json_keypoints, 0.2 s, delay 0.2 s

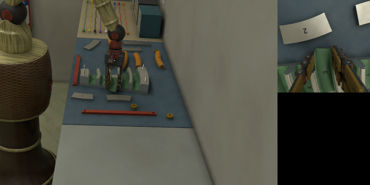R 533 -64 42, 0 0 -100, -100 9 0, 38. Base. Camera 641 -1599 935, 1 86 -51, 99 4 10
{"arm": {"points": [533.0, -64.5, 162.5, 562.0, -67.1, 42.5, 504.0, -61.5, 42.5]}, "base": [0.0, 0.0, 0.000]}

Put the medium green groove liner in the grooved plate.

{"arm": {"points": [533.5, -62.9, 160.9, 569.6, -67.2, 40.8, 496.7, -60.2, 41.0]}, "base": [0.0, 0.1, 0.000]}
